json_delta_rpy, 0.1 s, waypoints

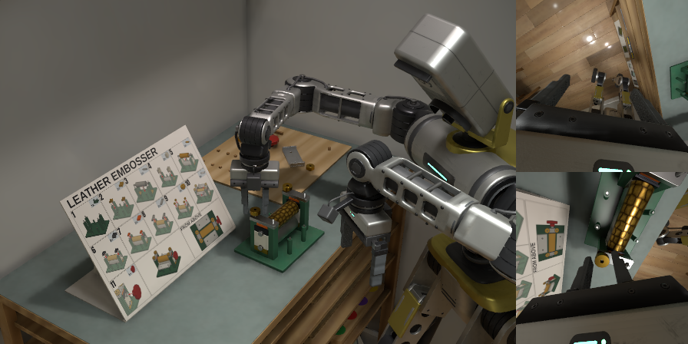R 439 -239 136, 0 0 -100, -92 38 0, 34. L 369 165 264, 0 0 -100, 0 -100 0, 110. Base. Camera 862 1045 1045, -27 -81 -51, -95 32 -1

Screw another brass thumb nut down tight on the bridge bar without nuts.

{"right": {"position": {"x": 0.1, "y": 0.2, "z": 0.2}, "rotation": {"roll": 0.0, "pitch": 0.0, "yaw": 43.1}}, "left": {"position": {"x": -0.1, "y": -0.2, "z": 0.3}}, "base": {"forward": -0.1, "left": 0.1, "turn_left": 0.0}}
